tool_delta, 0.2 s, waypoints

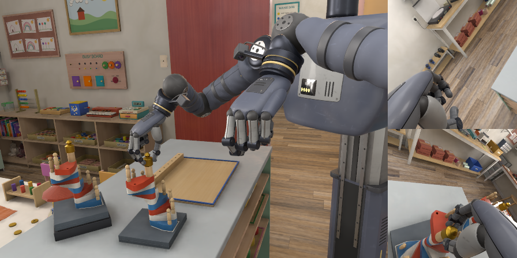R -148 306 825, 0 100 -1, -91 0 -42, 19, tips 15 30 124, 24 63 125, 6 64 125, -10 41 57, -22 41 52. L 84 187 496, 0 100 0, 74 0 67, 9, tips 18 -30 106, 18 -64 107, 7 -44 74, -10 -40 66, -22 -39 59. Base. Camera 541, -1 26 96, 100 5 0

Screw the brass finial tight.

R500501500500499531485t502514496i499493498m499492497r499500499l500501498 L500499500500500500501t500500500i500500500m500500500r500500500l500499500 B500500500
